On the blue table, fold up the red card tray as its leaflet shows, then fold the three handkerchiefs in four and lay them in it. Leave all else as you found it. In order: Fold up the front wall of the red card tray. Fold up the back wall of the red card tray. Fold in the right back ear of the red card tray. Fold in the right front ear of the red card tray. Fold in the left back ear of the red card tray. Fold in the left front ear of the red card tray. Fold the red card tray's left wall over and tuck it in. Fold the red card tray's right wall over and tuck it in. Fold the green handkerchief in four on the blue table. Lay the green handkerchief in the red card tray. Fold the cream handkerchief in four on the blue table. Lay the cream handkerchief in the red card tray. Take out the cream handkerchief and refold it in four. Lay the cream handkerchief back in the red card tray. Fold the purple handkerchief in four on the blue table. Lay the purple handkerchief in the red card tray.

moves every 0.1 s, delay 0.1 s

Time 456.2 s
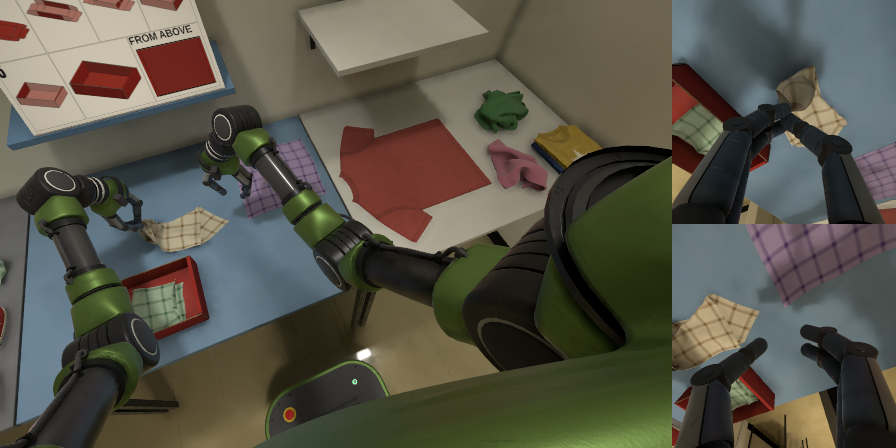C560 R432670375500600500600500501036t500473645i512526647m488526647e506633312 L368680356500600500531500595000t500505645i512499647m488497647e412635269

R491513492500496500500 L477519491500493500500
R491514492500496500500 L476519491500492501500
R492513492500497501500 L476519491500491501500
R491513492500497501500 L476519491500491501500
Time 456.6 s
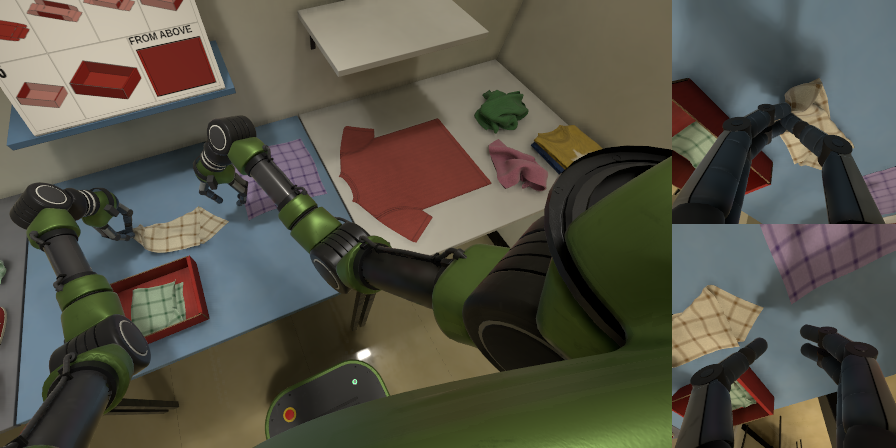C560 R428676372501600500600499506036t500473645i512526647m488526647e504633311 L358688353500600500522500598000t500505645i512499647m488497647e408634268

R492512492500497500500 L478517491500492500500
R493510493500497500500 L481514492500493500500
R495507495 L485511494500494501500
R497506496500498501500 L490508496500496501500
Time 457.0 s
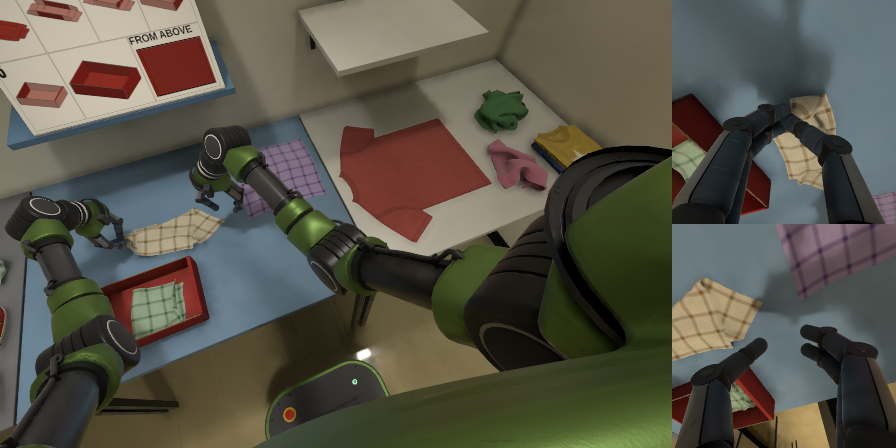C560 R425680369500600500600500510036t500473645i512526647m488526647e503633310 L350695350501600500513500599000t500505645i512499647m488497647e405632268

hold
hold
hold
hold
